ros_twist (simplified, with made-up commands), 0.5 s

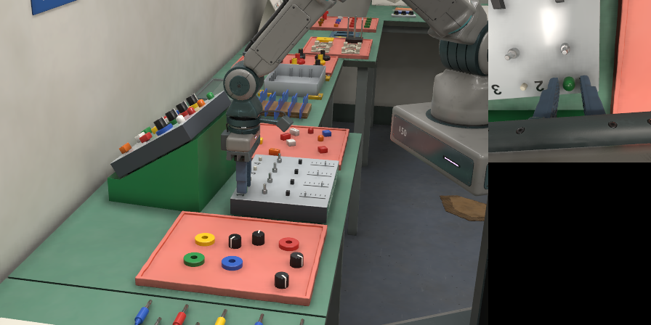R 576 -5 837, 0 -1 -100, 51 86 0, 26. Base. Camera 979 1271 1420, -28 -89 -37, -95 30 0

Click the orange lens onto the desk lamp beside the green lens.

twist: {linear: {x: -0.088, y: -0.088, z: 0.063}, angular: {x: 0.00, y: 0.00, z: 0.07}}
gripper: {position: 0.026}
cmd_vel: {linear: {x: 0.000, y: 0.000}, angular: {z: 0.000}}
